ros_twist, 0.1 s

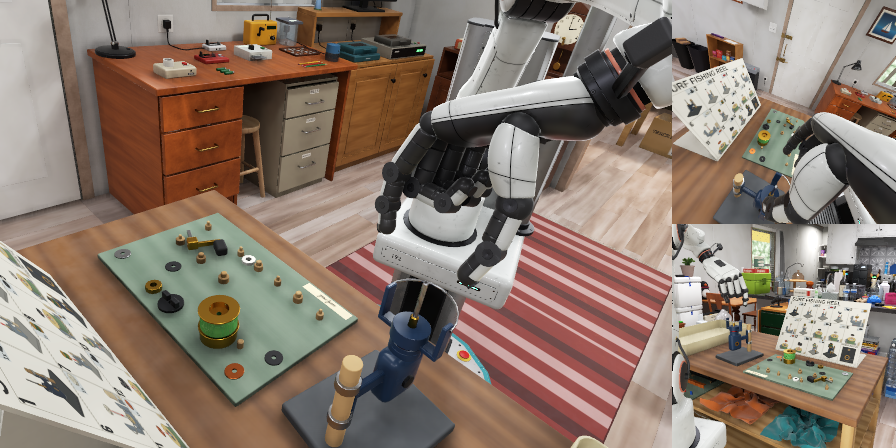R 609 47 271, 28 -8 -96, -34 -94 -2, 54, tips 22 14 177, 22 119 178, 9 62 106, -14 57 94, -30 55 85. Base. Camera 1015 96 520, -79 -30 -53, -43 89 15

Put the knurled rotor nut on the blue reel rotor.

twist: {linear: {x: -0.004, y: -0.142, z: -0.068}, angular: {x: 0.02, y: 0.06, z: 0.32}}
gripper: {position: 0.040}
thumb: {thumb_x: 0.000, thumb_y: 0.031, thumb_z: -0.056}
index: {index_x: 0.005, index_y: -0.038, index_z: -0.072}
middle: {middle_x: 0.000, middle_y: 0.000, middle_z: 0.000}
ring: {ring_x: 0.000, ring_y: 0.000, ring_z: 0.000}
little: {little_x: 0.000, little_y: 0.000, little_z: 0.000}
cmd_vel: {linear: {x: 0.000, y: 0.000}, angular: {z: 0.00}}
